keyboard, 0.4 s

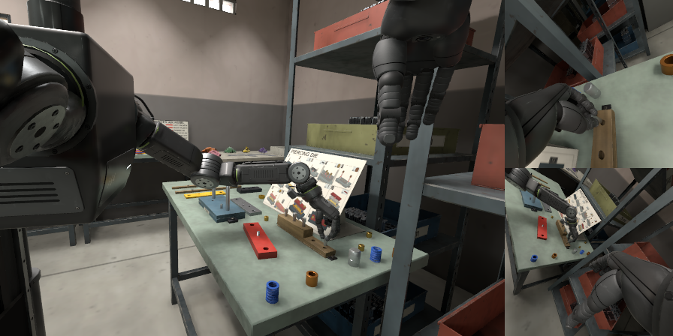R 134 3 240, 0 100 0, 48 0 88, 81, tips 13 -10 103, 18 89 104, 3 90 105, -11 90 102, -24 88 86. L 227 317 669, 0 100 1, -87 0 49, 2, tips 13 -33 105, 20 -48 105, 5 -47 106, -8 -33 52, -17 -33 46. Base. Camera 372, 1 18 98, 100 -4 0

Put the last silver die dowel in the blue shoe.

L> a22 r41 s10 e11 x2 thumb 0 -2 0 middle 0 1 -1 ring 0 -1 -3 little -1 -1 -2
